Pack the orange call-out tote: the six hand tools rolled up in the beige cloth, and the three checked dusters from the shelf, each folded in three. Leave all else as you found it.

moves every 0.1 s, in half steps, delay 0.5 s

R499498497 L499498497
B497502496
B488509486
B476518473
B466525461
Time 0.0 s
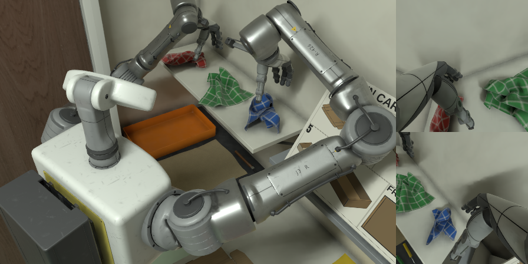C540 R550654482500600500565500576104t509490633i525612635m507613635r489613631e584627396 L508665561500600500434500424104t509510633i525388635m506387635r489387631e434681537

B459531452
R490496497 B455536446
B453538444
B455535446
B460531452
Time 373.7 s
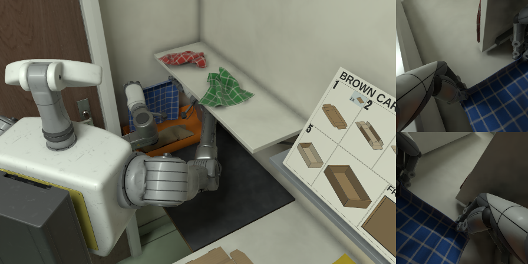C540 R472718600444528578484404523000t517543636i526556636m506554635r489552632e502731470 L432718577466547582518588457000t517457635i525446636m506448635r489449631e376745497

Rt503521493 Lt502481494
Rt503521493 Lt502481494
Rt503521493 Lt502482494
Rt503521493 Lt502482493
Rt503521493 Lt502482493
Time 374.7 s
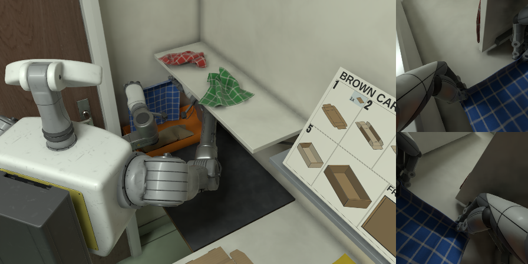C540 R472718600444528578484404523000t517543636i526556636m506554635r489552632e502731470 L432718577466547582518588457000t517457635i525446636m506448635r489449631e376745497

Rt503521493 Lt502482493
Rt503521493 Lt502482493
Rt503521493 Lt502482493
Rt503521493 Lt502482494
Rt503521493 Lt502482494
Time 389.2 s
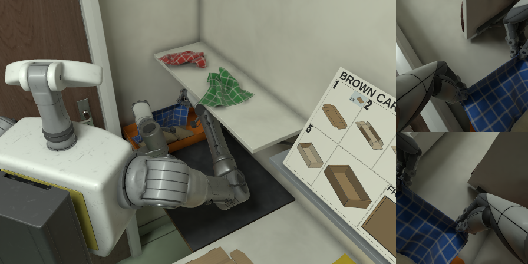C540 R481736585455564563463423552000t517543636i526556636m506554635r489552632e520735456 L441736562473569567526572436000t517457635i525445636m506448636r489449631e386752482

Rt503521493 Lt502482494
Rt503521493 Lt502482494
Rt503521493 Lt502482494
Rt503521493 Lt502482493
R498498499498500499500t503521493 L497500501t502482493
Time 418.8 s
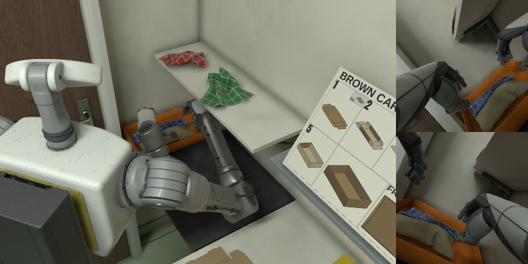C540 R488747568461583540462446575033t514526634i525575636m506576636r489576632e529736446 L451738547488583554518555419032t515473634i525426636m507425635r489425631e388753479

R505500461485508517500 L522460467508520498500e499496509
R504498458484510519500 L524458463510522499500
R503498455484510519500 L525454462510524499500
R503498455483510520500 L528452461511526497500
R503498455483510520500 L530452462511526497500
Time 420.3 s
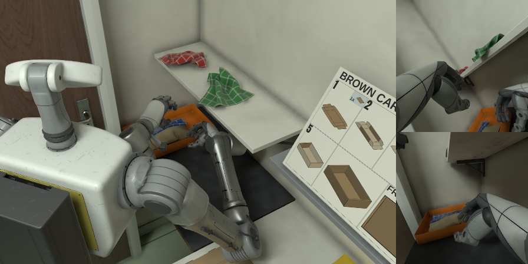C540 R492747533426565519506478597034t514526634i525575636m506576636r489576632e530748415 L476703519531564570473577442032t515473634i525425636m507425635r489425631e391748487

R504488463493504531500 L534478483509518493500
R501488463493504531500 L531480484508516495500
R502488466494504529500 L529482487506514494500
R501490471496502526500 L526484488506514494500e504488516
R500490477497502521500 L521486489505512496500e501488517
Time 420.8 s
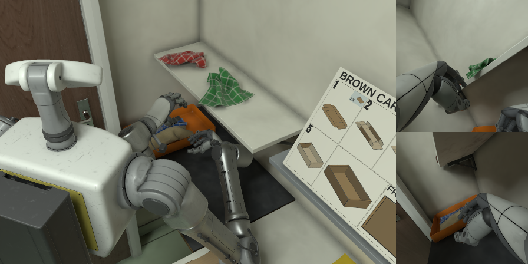C540 R492745524415549518514488598034t514526634i525575636m506576636r489576632e528750406 L484697513545557568468582452032t515473634i525425636m507425635r489425631e392746490

R499492483497502517500 L514490492502508497500
R497496489 L507492497501504498500
R499498495 L499496497
R498498499500500500500
hold
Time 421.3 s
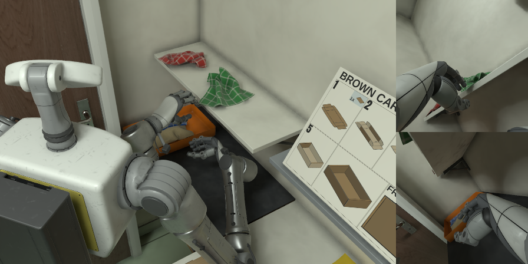C540 R493742515405525520520498598034t514526634i525575636m506576636r489576632e525752395 L494692509557551565466586462032t515473634i525425636m507425635r489425631e394742495

hold
hold
L498498499e501508487
Le506524459
Le511534439
Le511534434
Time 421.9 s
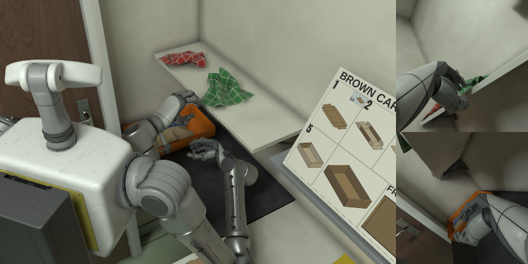C540 R493741513404521520520500598034t514526634i525575636m506576636r489576632e524752393 L495691508558550564466586463032t515473634i525425636m507425635r489425631e395742495

hold
hold
Le500504496
hold
hold
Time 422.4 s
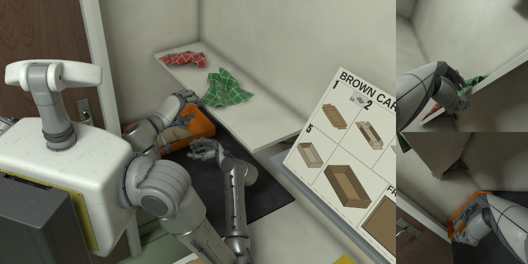C540 R493741513404521520520500598034t514526634i525575636m506576636r489576632e524752393 L496691508558550564466586463032t515473634i525425636m507425635r489425631e396746487

L503498502e499492513
L510498511e501486526
L514500515e502482532
L518500517e501482533
L516500516e502480532
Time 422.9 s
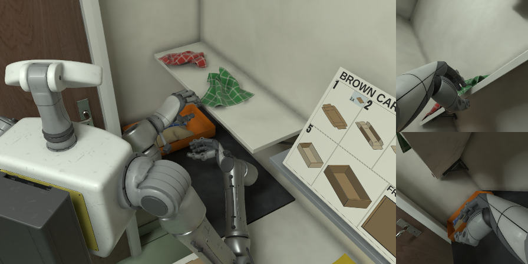C540 R493741513404521520520500598034t514526634i525575636m506576636r489576632e524752393 L495691509558550564466586463032t515473634i525425636m507425635r489425631e397749482

L514500515e500482531
L512500514e499482529
L511502513e498484527
L507504511e499490518
L507504509e499496509
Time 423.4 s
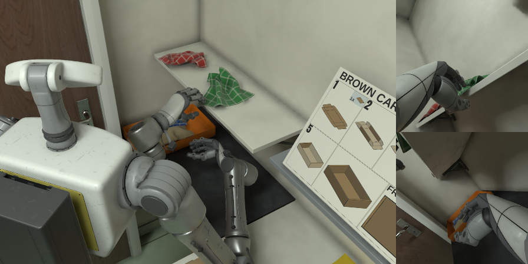C540 R493741513404521520520500598034t514526634i525575636m506576636r489576632e524752393 L500691512558550564466586463032t515473634i525425636m507425635r489425631e398746488

L504504505
L501504503
L499504502
L498504499
L497504498
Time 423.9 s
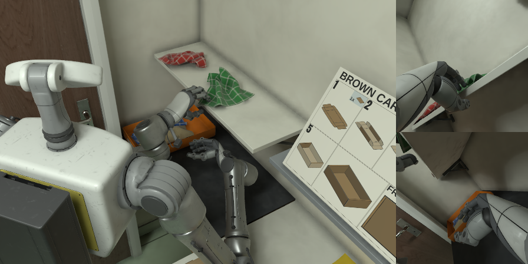C540 R493741513404521520520500598034t514526634i525575636m506576636r489576632e524752393 L503693516558550564466586463032t515473634i525425636m507425635r489425631e398741494

L495502497i499501500
L493500496
L491500495
L490500494m500503499
L490500494i500503499
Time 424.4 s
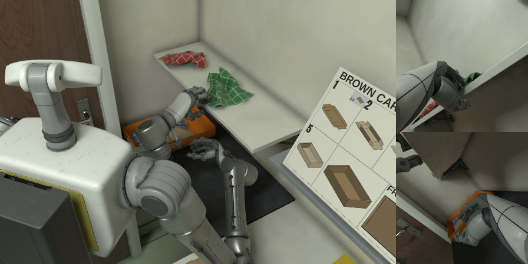C540 R493741513404521520520500598034t514526634i525575636m506576636r489576632e524752393 L504694517558550564466587463033t515473634i525424636m507424636r489425631e397742494

hold
Li500504499m500504499
hold
hold
Lt500497500i500504500m500505500r500504500
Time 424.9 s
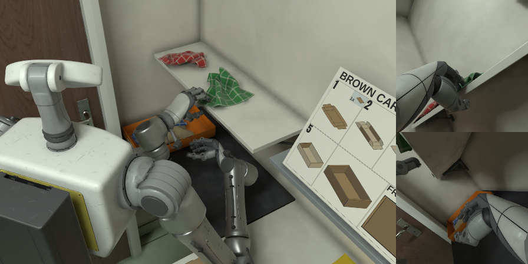C540 R493741513404521520520500598034t514526634i525575636m506576636r489576632e524752393 L503694516558550564466587463034t515474634i525423636m507423636r489425631e396742494

L498500499t501495500i500505500m500506500r500505500
Li500506500m500501500r500505500
Lt501496500i500507499r500505500
R498498499 Lt501497500i500503499r500505500
Lt500497500r500505500
Lt500497500r500506500
L498500499t500497500i499502499r500506500
Lt501497500r500506500
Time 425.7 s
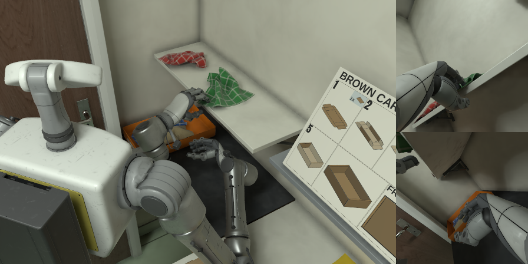C540 R493741513404521520520500598034t514526634i525575636m506576636r489576632e524752393 L502694516558550564466587463028t515469634i525425636m507425636r489429631e396742494

Lt500497501i500502500r500506500
Lt500497500i500501500r500506500
Lt501496500i500501500r500506500
Lt501495500r500506500
hold
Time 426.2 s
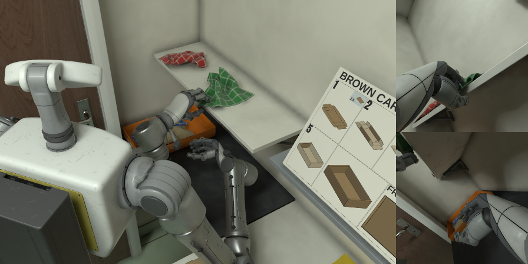C540 R493741513404521520520500598034t514526634i525575636m506576636r489576632e524752393 L502694516558550564466587463024t516465634i525424636m507424636r489437632e396742494

Lt501496500
Lt501495500
Lt501495500
Lt501496500
Lt500498499i500503499m500502499r500487500
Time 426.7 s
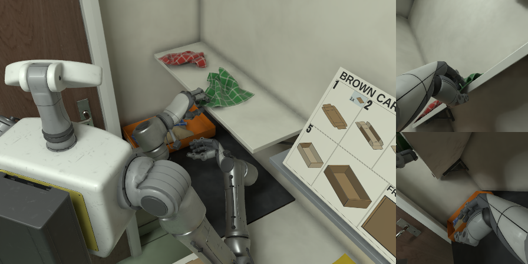C540 R493741513404521520520500598034t514526634i525575636m506576636r489576632e524752393 L502694516558550564466587463019t517460634i525424636m507424636r489446632e396742494

Lt501494497i499506499m500504499r500483500
Lt501489495i499508498m500505498
Lt501487495i499510498m500506499
Lt500490497
Lt500491496
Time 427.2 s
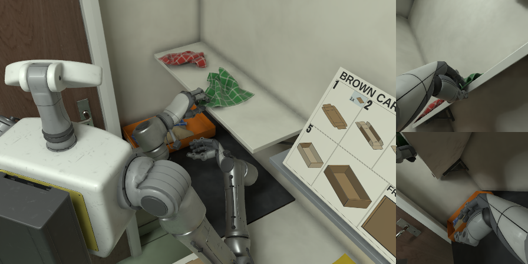C540 R493741513404521520520500598034t514526634i525575636m506576636r489576632e524752393 L502694516558550564466587463013t518453635i525424636m507424636r489449632e396742494

Lt500491496
Lt500491496
L500498500t500491496
L500496500t500491496
L500496500t501490496
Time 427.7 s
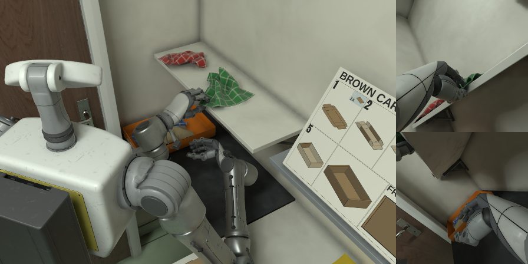C540 R493741513404521520520500598034t514526634i525575636m506576636r489576632e524752393 L502694516558550564466587463006t519448633i525426635m507426635r489432632e396742494

L500494500t501489496
L499492502t501489496
L499492502t501488496
L499492502t501487495
L499490502t501486495i500505499m500502499
Lt501485494r500501500
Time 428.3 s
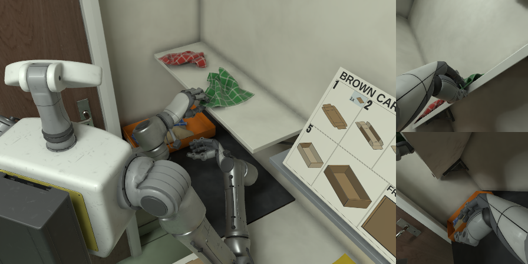C540 R493741513404521520520500598034t514526634i525575636m506576636r489576632e524752393 L502693516558550564466586463006t519450633i525427635m507427635r489432632e397742494

L497490501t502485494
Lt502484494
Lt502484494
Lt502483494
Lt502483494
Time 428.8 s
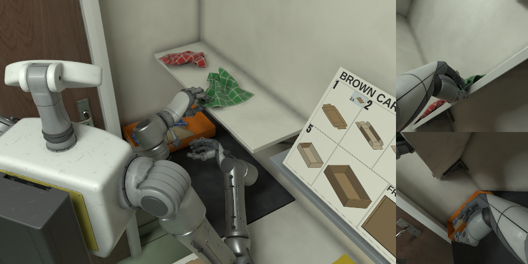C540 R493741513404521520520500598034t514526634i525575636m506576636r489576632e524752393 L503692516558551563466586463005t518453635i524433634m507431634r489432632e398741494

Lt502483494
Lt502483493
Lt502483493i499502499
Lt502483493
Lt502483494
Lt502483494i500502500
Lt502483494
Lt502483494
L500494500t502484494
Lt501488495m500501500r500501500
Lt501488495
Lt501488495
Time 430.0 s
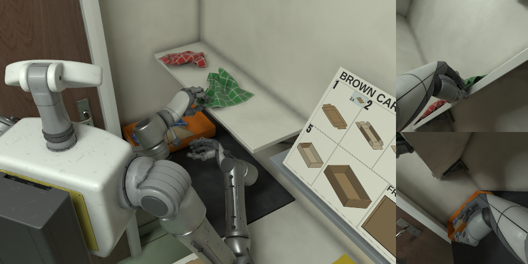C540 R493741513404521520520500598034t514526634i525575636m506576636r489576632e524752393 L503692516558551563465586463005t518454635i524434634m507431634r489433632e398741494

Lt501488495
Lt501488495
Lt501488495
L498498499t501488495
L498498496t501487495
L496498495t501489496
L494496494t501489496
Lt501490496
L495494497t500493497i500503499
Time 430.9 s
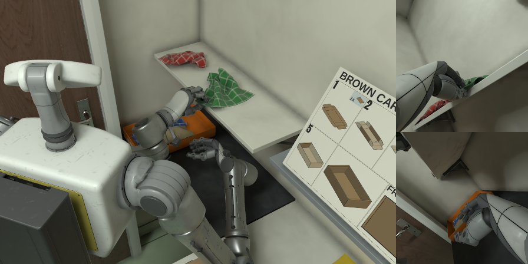C540 R493741513404521520520500598034t514526634i525575636m506576636r489576632e524752393 L502691516558551564466586463000t519448633i524434634m507432634r489434632e398741494

L494494499t500498500i500502500m500499501
L494494499t499500500i500501500m500498501
L495494497t499500500
Lt500499499i500502499r500501500
hold
